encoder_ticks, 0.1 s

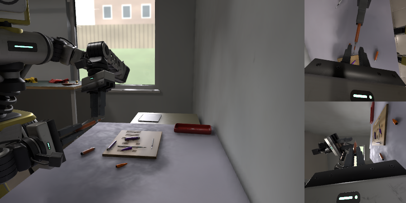R joints -1 29 -8 101 -57 64 -8, 393 -109 140, 22 97 10, 20 5 -98, 8. L joints 66 24 -68 112 -113 86 -27, 405 -20 170, 18 -37 -91, -92 25 -29, 22. Torso joints 363. Base. Camera 780 -617 334, -31 93 -19, 95 31 0
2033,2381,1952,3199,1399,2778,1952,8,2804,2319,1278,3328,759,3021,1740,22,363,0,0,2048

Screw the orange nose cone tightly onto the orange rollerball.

2033,2381,1952,3199,1398,2777,1952,0,2838,2357,1305,3318,822,3049,1670,32,363,0,0,2048
